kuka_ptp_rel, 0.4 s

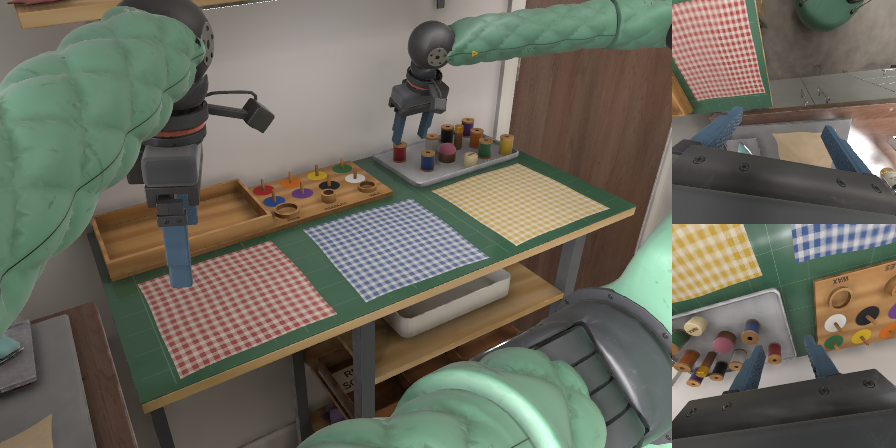R joints 113 40 -102 110 -89 81 -109, 765 -108 108, 29 -1 -96, 2 100 0, 55. L joints 36 121 -6 135 126 -95 105, 379 469 253, 3 7 -100, -94 34 0, 110. Torso joints 514. Base. Camera -142 564 574, 75 -40 -52, -49 -87 -4

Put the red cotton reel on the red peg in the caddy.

R: PTP_REL {A1 -1.78, A2 0.32, A3 -1.26, A4 -5.48, A5 -3.45, A6 -2.89, A7 -5.15}
R: GRIP(52.0)
L: PTP_REL {A1 0.11, A2 0.01, A3 -0.04, A4 -0.02, A5 0.04, A6 -0.05, A7 -0.04}
